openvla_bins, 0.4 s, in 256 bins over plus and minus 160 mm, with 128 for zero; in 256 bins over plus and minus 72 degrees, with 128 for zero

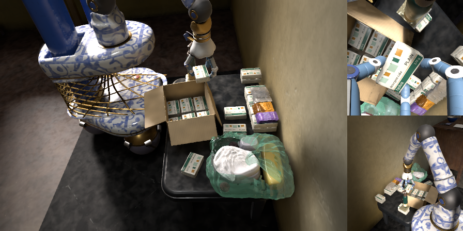R 119 -175 1001, 14 63 76, 98 -19 -2, 63, tips 0 -45 147, 31 19 146, -31 19 146. Base. Camera 777, -13 -69 -71

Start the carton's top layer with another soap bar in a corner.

74 160 114 128 128 129 85 128 128 128 128 128 128 128 128 128 128 128 128
